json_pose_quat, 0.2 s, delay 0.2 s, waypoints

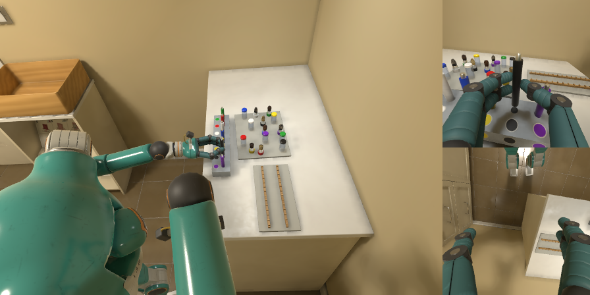R 337 -79 1080, 0 0 -100, 0 100 0, 126, tips 0 -75 146, 12 74 147, -12 74 147. L 446 374 901, 99 -8 -12, -8 -100 2, 9, tips 0 14 145, 12 -12 146, -12 -13 146. Base. Camera 367 -309 1670, 8 66 -75, 98 -20 -7
{"right": {"position": [0.337, -0.079, 1.080], "rotation": [0.001, 0.000, -1.000, 0.001], "gripper": 0.126, "thumb": [0.000, -0.075, 0.146], "index": [0.012, 0.074, 0.147], "middle": [-0.012, 0.074, 0.147]}, "left": {"position": [0.446, 0.374, 0.901], "rotation": [0.031, 0.749, -0.024, 0.662], "gripper": 0.009, "thumb": [0.000, 0.014, 0.145], "index": [0.012, -0.012, 0.146], "middle": [-0.012, -0.013, 0.146]}, "base": [0.000, 0.000, 0.000]}

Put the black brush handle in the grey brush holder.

{"right": {"rotation": [-0.001, 0.000, -1.000, 0.000]}, "left": {"position": [0.446, 0.374, 0.876], "rotation": [0.034, 0.752, -0.028, 0.658], "gripper": 0.000, "thumb": [0.000, 0.004, 0.140], "index": [0.012, -0.003, 0.143], "middle": [-0.012, -0.004, 0.143]}, "base": [0.000, 0.000, -0.001]}
